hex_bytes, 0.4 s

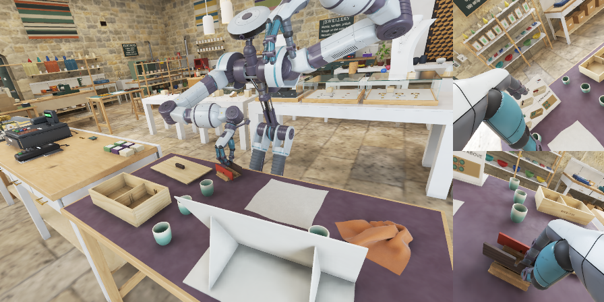R -45 522 1089, 10 99 -14, -79 0 -61, 0, tips 21 45 153, 29 66 154, 6 66 154. L 168 24 770, 0 100 0, 68 0 73, 119, tips 21 14 152, 30 -130 154, 6 -130 154. Base. Camera 1421, -4 39 92, 99 11 0

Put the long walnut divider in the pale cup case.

832A9D5997AA80C9D2FFF800800800800800800800800800800800800800800800000800800800800800800800800800800800800
